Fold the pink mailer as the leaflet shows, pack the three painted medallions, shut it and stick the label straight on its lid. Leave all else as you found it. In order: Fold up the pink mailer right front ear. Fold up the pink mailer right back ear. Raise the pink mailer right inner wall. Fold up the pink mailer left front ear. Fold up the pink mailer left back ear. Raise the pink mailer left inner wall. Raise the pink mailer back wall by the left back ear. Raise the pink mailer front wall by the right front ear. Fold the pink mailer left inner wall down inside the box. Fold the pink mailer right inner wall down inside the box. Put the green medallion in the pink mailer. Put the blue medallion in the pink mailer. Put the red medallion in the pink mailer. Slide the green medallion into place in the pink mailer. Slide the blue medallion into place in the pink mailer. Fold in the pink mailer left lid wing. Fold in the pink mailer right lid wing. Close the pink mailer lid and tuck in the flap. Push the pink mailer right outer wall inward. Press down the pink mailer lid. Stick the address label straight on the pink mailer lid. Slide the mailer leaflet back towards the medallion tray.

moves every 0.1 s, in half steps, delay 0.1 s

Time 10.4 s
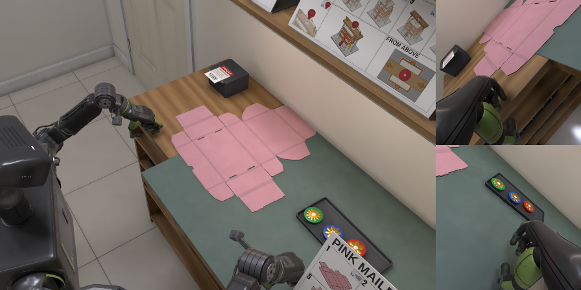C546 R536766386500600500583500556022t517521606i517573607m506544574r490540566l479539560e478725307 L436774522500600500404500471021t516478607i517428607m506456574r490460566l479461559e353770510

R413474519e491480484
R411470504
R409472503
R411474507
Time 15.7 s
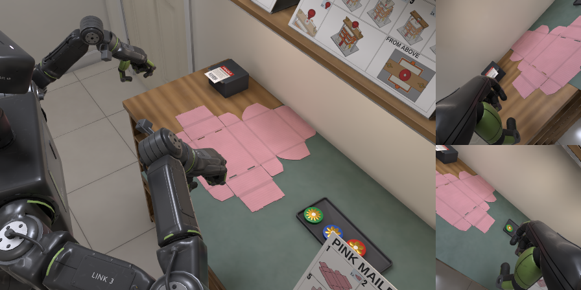C546 R495700418500600500579500562022t517521606i517573607m506544574r490540566l479539560e495662333 L436722540500600500407500464021t516478607i517428607m506456574r490460566l479461559e353717525

B546539538
B544537536
B539533532
B532528526
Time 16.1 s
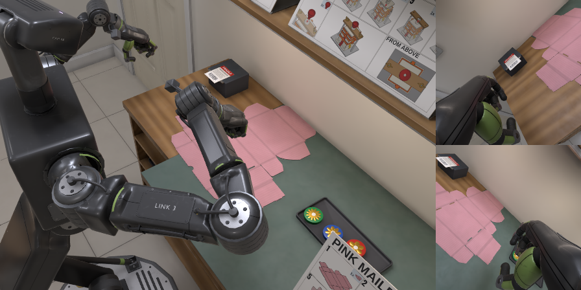C546 R505701454500600499571500570022t517521606i517573607m506544574r490540566l479539560e514662367 L433723569500600499411500454021t516478607i517428607m506456574r490460566l479461559e352718542

B524520519
B514511511
hold
hold
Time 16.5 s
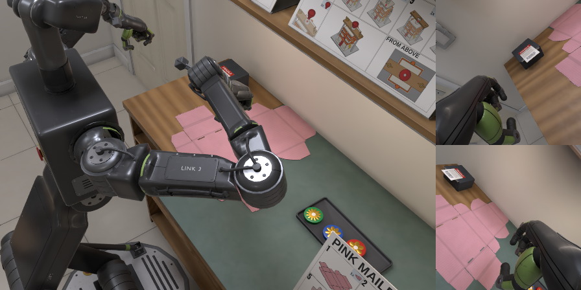C546 R508701470500600499568500574022t517521606i517573607m506544574r490540566l479539560e519662379 L430723581500600499414500449021t516478607i517428607m506456574r490460566l479461559e351718549

hold
hold
hold
hold
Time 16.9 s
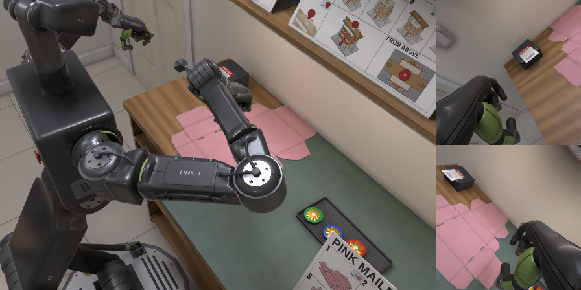C546 R508700468500600500568500573022t517521606i517573607m506544574r490540566l479539560e519662379 L429722579500600500414500450021t516478607i517428607m506456574r490460566l479461559e351718548

hold
hold
hold
R499498496
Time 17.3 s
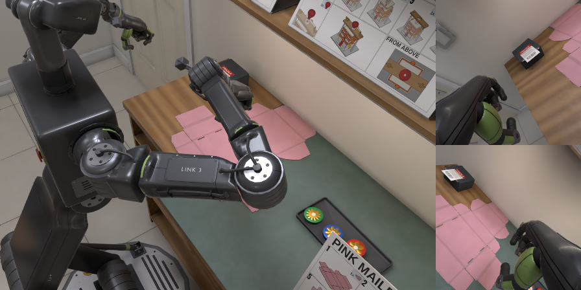C546 R508701469500600500568500574022t517521606i517573607m506544574r490540566l479539560e520662380 L430722580500600499414500449021t516478607i517428607m506456574r490460566l479461559e351718549

R497500500500500503500
R490504500501500509500
R480508499503502515500 L500498500
R472510498503502522500
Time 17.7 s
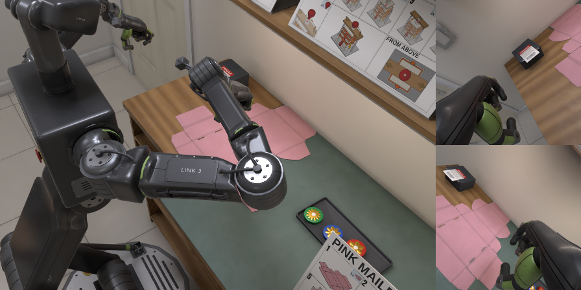C546 R507701469497600500568502574022t517521606i517573607m506544574r490540566l479539560e520663380 L430722580500600499414500449021t516478607i517428607m506456574r490460566l479461559e351718549

R462512498505502528500e499506491
R454512498507504534500e496502491
R448510499506506540500e499508488
R441508500506508547500e499514491
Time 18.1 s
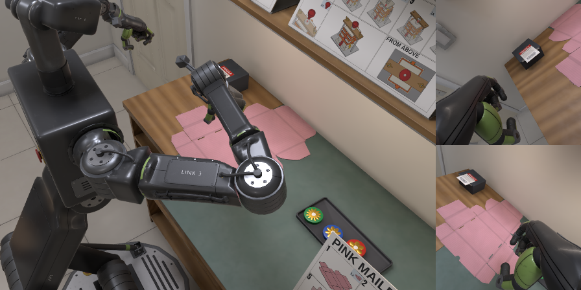C546 R499704470477597504568513572022t517521606i517573607m506544574r490540566l479539560e519664378 L430722580500600500414500449021t516478607i517428607m506456574r490460566l479461559e351718549

R435502501506510554500e499518488
R431494502506514561500e498520487
R431482502505518567500e497520485
R431472502504520573500e495516482
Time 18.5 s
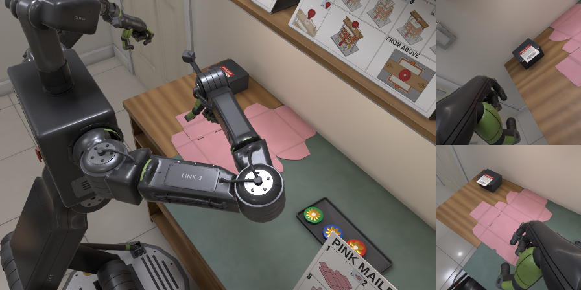C546 R481703471437577513562540567022t517521606i517573607m506544574r490540566l479539560e519669375 L430722580500600499414500449021t516478607i517428607m506456574r490460566l479461559e351717549

R436460506503524578500e495520482
R445448509500528583500e493520480 Le497498500
R458438513498532587500e492520479 Le498500501
R474432516495534591500e494524477
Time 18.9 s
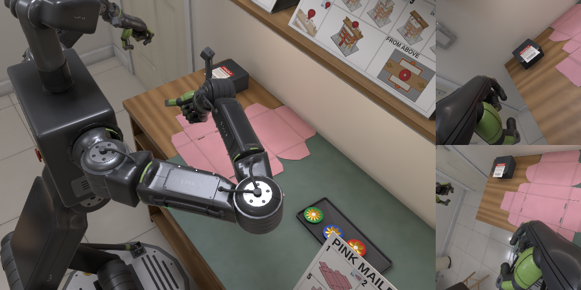C546 R467692474409529529541571557022t517521606i517573607m506544574r490540566l479539560e518673371 L430723580500600499414500449021t516478607i517428607m506456574r490460566l479461559e351717549

R493426517492536596500e492520479
R517426520488540598500e490522475
R537428525487542600500e491522480
R558432530488542598500e493520483
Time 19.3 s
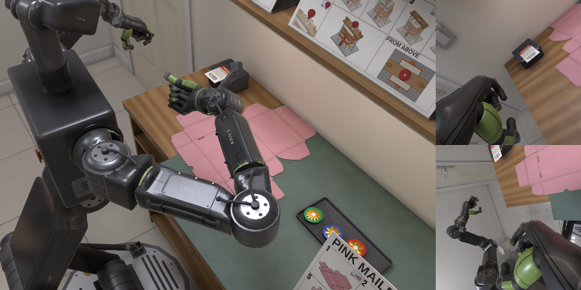C546 R468674480423468555496589546022t517521606i517573607m506544574r490540566l479539560e516677366 L430722580500600499414500449021t516478607i517428607m506456574r490460566l479461559e351717549

R579446533487544600500e494522487
R597464530482544600500e494522487
R606488523479544600500e493518490
R612514517478546601500e493516490
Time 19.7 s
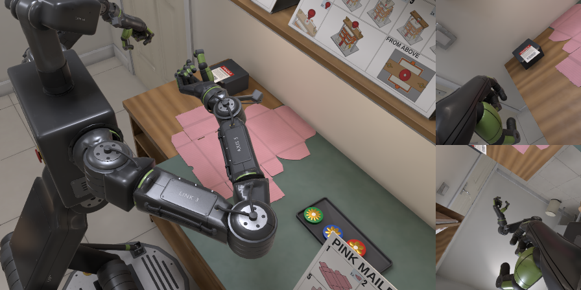C546 R489663488484439578448572546022t517521606i517573607m506544574r490540566l479539560e515681364 L430722580500600499414500449021t516478607i517428607m506456574r490460566l479461559e351717549

R611540508475544600500
R605560497473542597500
R594580488469542595500
R576596479468540593500e492516489
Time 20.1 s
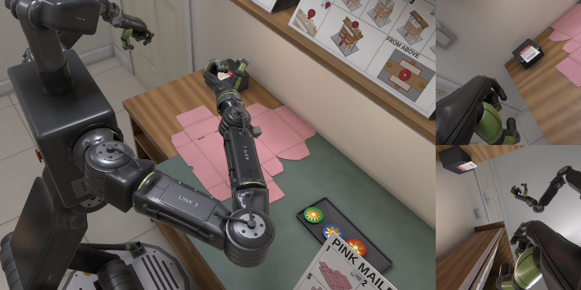C546 R516675489548468582425533557022t517521606i517573607m506544574r490540566l479539560e513683361 L430722580500600500414500449021t516478607i517428607m506456574r490460566l479461559e351717549

R555606471467538589500e492520489
R537614462465536586500e492518489
R518612456465534583500e493510490
R498608452465530578500e494508492
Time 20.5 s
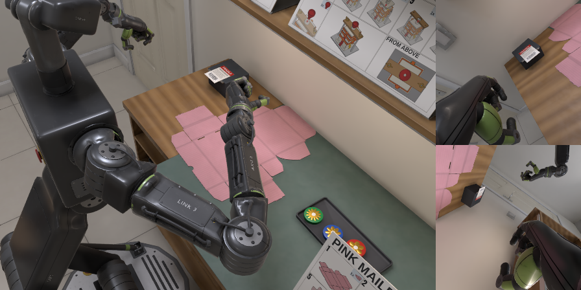C546 R527698483571522567431504572022t517521606i517573607m506544574r490540566l479539560e512686359 L430722580500600499414500449021t516478607i517428607m506456574r490460566l479461559e351717549

R483598448466528573500e494508495
R472588446467524567500e493508490
R462576446468522562500e494504492
R456564448469518556500e494506492
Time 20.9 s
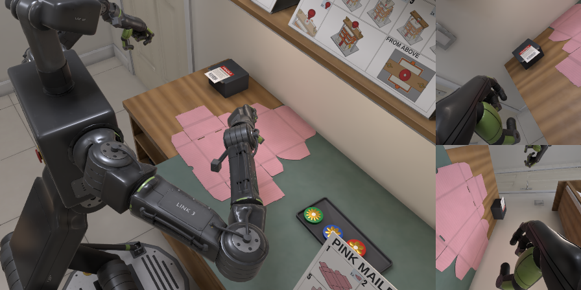C546 R523725470552577537452490587022t517521606i517573607m506544574r490540566l479539560e510689357 L430722580500600499414500449021t516478607i517428607m506456574r490460566l479461559e351717549

R454552452471516552500e495510496
R455542456473514546500
R457530459476510539500
R460522464480508534500
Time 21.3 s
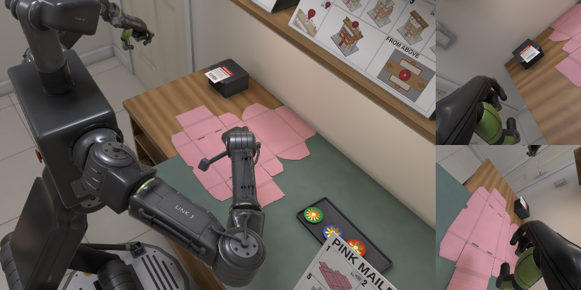C546 R512736459522596514467494594022t517521606i517573607m506544574r490540566l479539560e509690355 L430722580500600500414500449021t516478607i517428607m506456574r490460566l479461559e351717549

R467516470483506529500
R471510476486504522500
R479506483489504515500
R486504488492502510500
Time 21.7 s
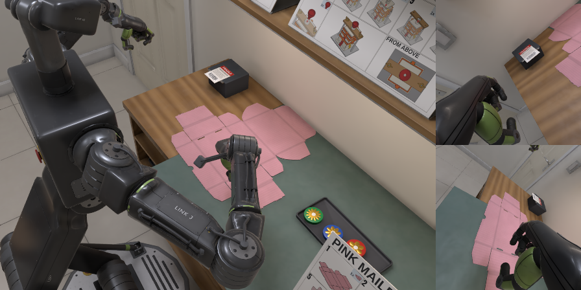C546 R504740453503600502471499596022t517521606i517573607m506544574r490540566l479539560e508690355 L430722580500600499414500449021t516478607i517428607m506456574r490460566l479461559e351717549

hold
hold
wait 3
R497498500
hold
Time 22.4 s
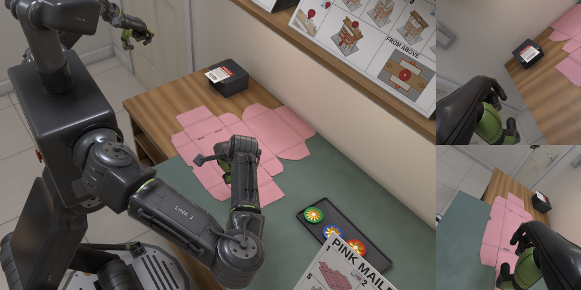C546 R503740452500600500472500596022t517521606i517573607m506544574r490540566l479539560e508690355 L430722580500600500414500449021t516478607i517428607m506456574r490460566l479461559e351717549

R497498500
hold
hold
hold
L502498496
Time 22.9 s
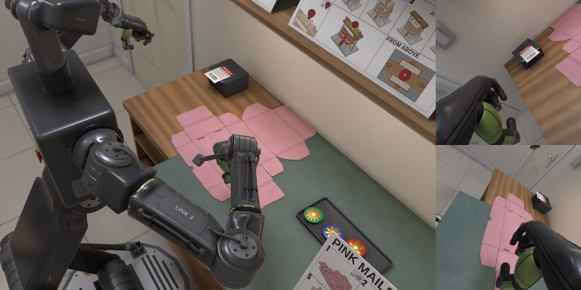C546 R503740452500600500472500596022t517521606i517573607m506544574r490540566l479539560e508690355 L430722580500600500414500449021t516478607i517428607m506456574r490460566l479461559e351717549

L508500494499502498500
L518502490499506498500
L526502484499510498500e516506506
L535504480499512496500e522508507
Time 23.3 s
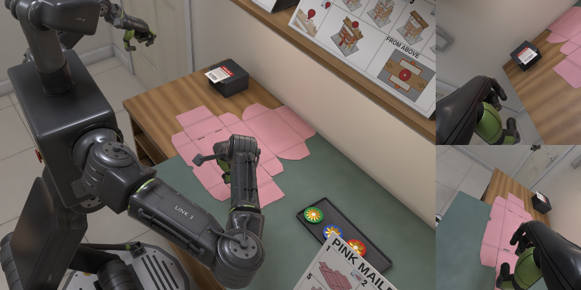C546 R503740452500600500472500596022t517521606i517573607m506544574r490540566l479539560e508690355 L433723578501600499412500453021t516478607i517428607m506456574r490460566l479461559e353718550

L543506475498514494500e522508507
L550506470497516495500e527506510
L556506465495518493500
L562506459497520492500
